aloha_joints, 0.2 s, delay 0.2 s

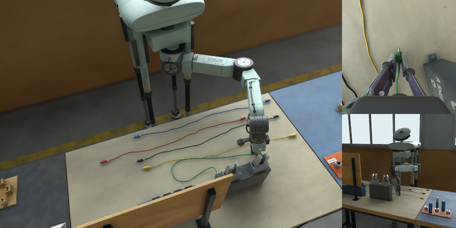R joints -56 94 83 85 -82 -99 -98, 803 179 38, 7 18 -98, 94 -34 1, 13. Torso joints 602. Base. Camera 1176 -351 1099, -57 19 -80, 37 93 -4
[-0.978, 1.639, 1.443, 1.478, -1.434, -1.723, -1.703, 0.11, 0.602, 0.000, 0.000, 0.000]

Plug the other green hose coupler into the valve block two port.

[-1.060, 1.653, 1.366, 1.704, -1.406, -1.647, -1.732, 0.00, 0.604, 0.000, 0.000, 0.000]
